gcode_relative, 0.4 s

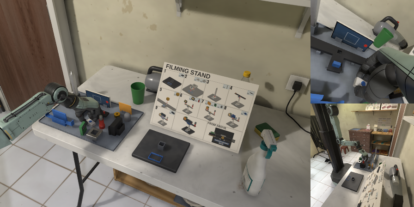R 566 -54 28, 0 0 -100, 97 -26 0, 20, tips 20 38 148, 31 76 150, 8 78 149, -13 49 77. Camera -86 -783 862, 68 39 -62, 51 -86 2

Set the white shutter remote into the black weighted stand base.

G91 G1 X-0.1 Y0.0 Z20.4 A0.0 B0.0 C0.0 S5.2
M100 (ring) 0.0 0.1 -4.5
